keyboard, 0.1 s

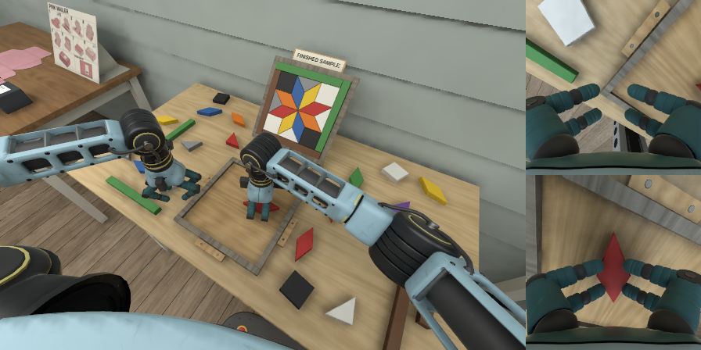R -4 550 314, 0 100 0, -16 0 -99, 20, tips 19 -18 109, 19 18 109, -19 19 109, -19 -18 108. L -225 494 314, 0 100 0, 99 0 11, 30, tips 19 23 109, 19 -23 109, -19 -23 109, -19 23 109. Base. Head 17 52. Camera 571, 0 79 61, 100 0 0

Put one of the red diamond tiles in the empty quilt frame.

R> f1 x15
